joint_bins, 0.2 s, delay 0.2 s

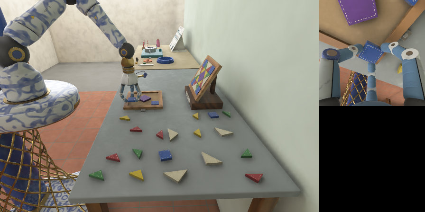R joints -58 49 -38 111 49 38 78, 444 200 49, 0 0 -100, 1 -100 0, 43, tips 0 -28 146, 26 14 147, -27 15 147. Torso joints 581. Base. Camera 592 -646 470, 0 87 -49, 100 -1 -1

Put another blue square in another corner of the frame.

130 132 132 126 131 125 127 50 128 128 128 128 128 128 128 128 128 128 128 128 128
